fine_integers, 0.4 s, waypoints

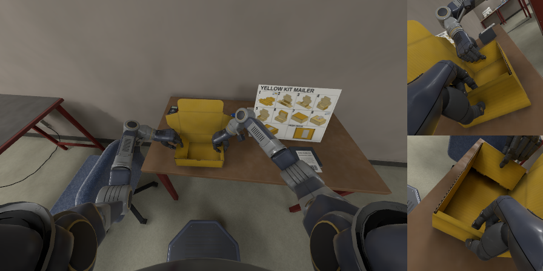R 494 -87 42, -19 -9 -98, 6 99 -10, 3, tips 14 27 123, 19 45 118, 6 45 63, -10 44 56, -22 42 50. L 507 133 65, -2 -47 -88, -6 88 -47, 11, tips 16 -29 123, 16 -66 125, 6 -44 71, -10 -40 63, -21 -39 57. Base. Head 0 52. Camera 107 0 665, 62 0 -78, 0 -100 0
49362,-8683,4243,-964,-29468,1440,289,1395,2715,12332,1877,4458,11842,612,4549,6271,-998,4403,5581,-2185,4165,5035,50671,13293,6473,895,-30161,7574,1114,1554,-2857,12284,1588,-6579,12469,604,-4362,7056,-952,-4017,6296,-2129,-3937,5690,0,0,0,-11,8994

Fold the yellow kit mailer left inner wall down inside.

49303,-8635,3623,-959,-29434,1232,10,1713,6017,11029,2153,2838,10812,608,4547,6299,-1004,4355,5576,-2141,4167,5034,50652,13146,5776,935,-30137,7283,744,1591,-3016,12313,1590,-6219,12393,595,-4381,7117,-961,-4058,6334,-2111,-3938,5682,-1,-19,-4,-8,8994
